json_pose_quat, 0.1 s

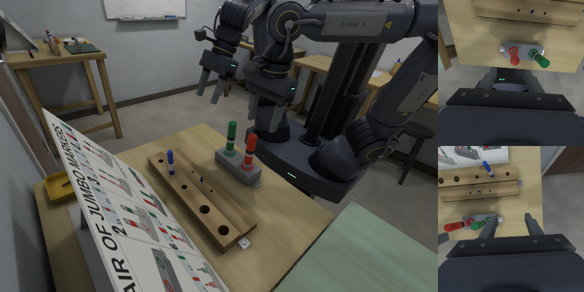R 408 -180 200, 39 0 -92, -1 -100 0, 60. L 381 15 198, 1 0 -100, -1 -100 0, 62. Base. Camera 789 292 468, -55 -58 -60, -76 65 7
{"right": {"position": [0.408, -0.180, 0.200], "rotation": [0.000, -0.980, 0.003, -0.199], "gripper": 0.060}, "left": {"position": [0.381, 0.015, 0.198], "rotation": [0.002, 1.000, -0.004, 0.004], "gripper": 0.062}, "base": [0.000, 0.000, 0.000]}

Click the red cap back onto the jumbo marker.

{"right": {"rotation": [0.001, -0.980, 0.003, -0.199]}, "left": {"position": [0.351, 0.037, 0.218], "rotation": [0.001, 1.000, -0.004, 0.002], "gripper": 0.080}}
